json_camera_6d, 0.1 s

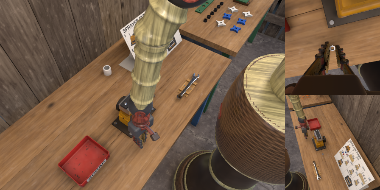R -6 199 916, 1 60 80, 74 -54 40, 16. Camera 902, 0 -60 -80
{"arm": {"position": [-0.006, 0.199, 0.916], "rotation": [-0.672, -0.589, 0.449, 0.741, -0.539, 0.401], "gripper": 0.016}}

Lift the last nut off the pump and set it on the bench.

{"arm": {"position": [-0.004, 0.213, 0.930], "rotation": [-0.513, -0.682, 0.521, 0.859, -0.410, 0.308], "gripper": 0.006}}
